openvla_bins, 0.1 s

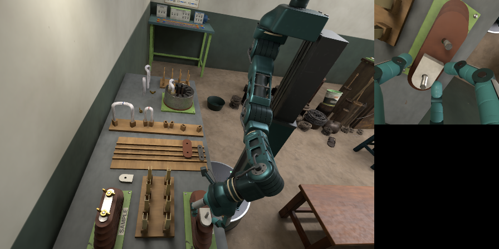R 75 285 596, -20 70 69, 98 11 18, 46, tips 0 -50 154, 19 11 153, -19 11 153. Base. Camera 699, 16 -75 -64

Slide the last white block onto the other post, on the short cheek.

128 128 128 128 128 128 82 128 129 128 128 128 128 128 128 128 128 128 128
